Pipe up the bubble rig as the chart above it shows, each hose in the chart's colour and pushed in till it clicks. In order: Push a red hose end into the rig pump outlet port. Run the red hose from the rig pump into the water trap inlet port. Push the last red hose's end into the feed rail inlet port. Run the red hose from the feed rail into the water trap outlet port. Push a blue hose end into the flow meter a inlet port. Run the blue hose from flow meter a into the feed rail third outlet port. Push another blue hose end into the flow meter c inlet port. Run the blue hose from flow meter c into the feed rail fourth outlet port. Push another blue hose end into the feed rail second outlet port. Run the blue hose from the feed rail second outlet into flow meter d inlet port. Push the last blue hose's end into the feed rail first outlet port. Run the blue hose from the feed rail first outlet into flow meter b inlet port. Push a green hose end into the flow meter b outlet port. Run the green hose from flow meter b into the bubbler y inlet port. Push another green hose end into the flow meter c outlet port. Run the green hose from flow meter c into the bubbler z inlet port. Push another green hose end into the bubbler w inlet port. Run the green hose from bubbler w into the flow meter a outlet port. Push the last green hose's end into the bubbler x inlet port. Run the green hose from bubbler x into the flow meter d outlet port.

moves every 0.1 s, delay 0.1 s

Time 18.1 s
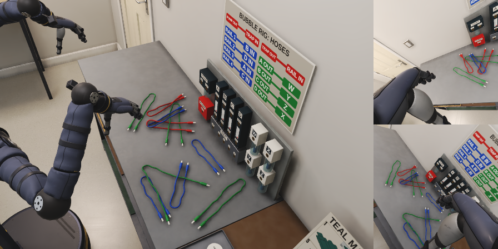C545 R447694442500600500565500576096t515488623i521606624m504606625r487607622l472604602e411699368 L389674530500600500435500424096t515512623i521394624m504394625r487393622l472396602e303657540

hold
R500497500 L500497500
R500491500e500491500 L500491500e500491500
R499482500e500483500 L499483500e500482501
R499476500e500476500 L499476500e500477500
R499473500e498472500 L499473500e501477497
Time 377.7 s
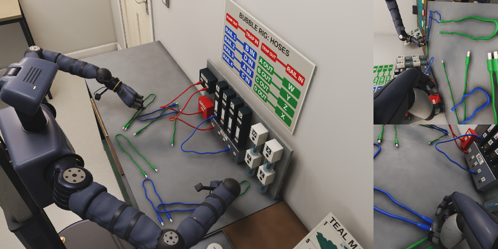C545 R528786423485598485497515599006t517532606i518562607m506543574r490540566l478539559e491718346 L449760538566568532457500590012t515472624i515434625m507456574r490460566l479461559e333706557

R500508500t500499501m500500501
R500504500t500500501e501498501
hold
hold
R500503499500500500500t500498502
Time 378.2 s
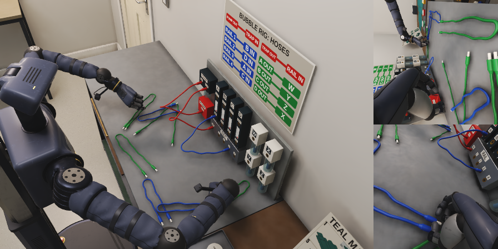C545 R527789423485597483496516599006t518532605i518563608m506543575r490540566l478539559e492719347 L449760538566568532457500590012t515472624i515434625m507456574r490460566l479461559e333706557

hold
hold
Rt500497502
hold
Rt500498502i500499499
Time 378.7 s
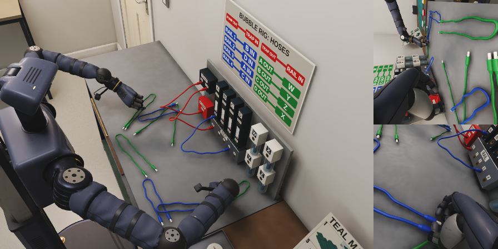C545 R527789423485597483497517599006t518532606i518563608m506543575r490540566l478539559e492719347 L449760538566568532457500590012t515472624i515434625m507456574r490460566l479461559e333706557

R499501498t500504501i501495500
R498500499t500505499i500495500
Rt500505499i500495500
R499500500i500495500
Rt500498499i500499499
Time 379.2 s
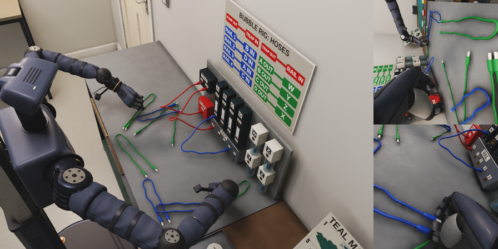C545 R527789423485597483496516599001t517535607i518558608m506543575r490540566l478539559e491719347 L449760538566568532457500590012t515472624i515434625m507456574r490460566l479461559e333706557

R500499500t501501498i501497498m500500498r500500498l501500499
Rt501504497i501496497m500500497r500500497l501500497
Rt500503498i500497498m500500497r500500497
R500496501t500502499i500497499m500500497r500500497l501500497
R501492502501500500500t500501500i500498500m500500497r500500497
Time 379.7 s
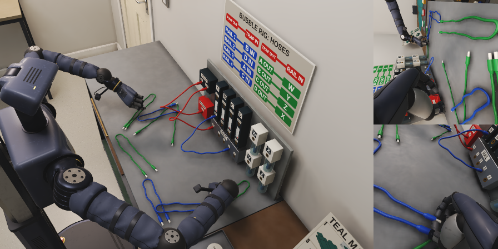C545 R527789423485597483497516599000t518535605i519556607m506543571r490540563l479539556e491719347 L449760538566568532457500590012t515472624i515434625m507456574r490460566l479461559e333706557

R502491507504500500500m500500497l500501499
R501494514508500500500r500501498
R500498518510500500500t500502500i501497499
R499502518510500500500
R499505512507500500500
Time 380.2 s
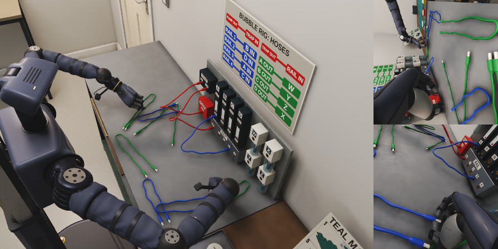C545 R527786429485599494496505600000t518534606i519556608m507543568r490541560l479540555e491719347 L449760538566568532457500590012t515472624i515434625m507456574r490460566l479461559e333706557

R500507505504500500500
R500506501t500503499
hold
hold
R500500500
Rt500501499i500499499
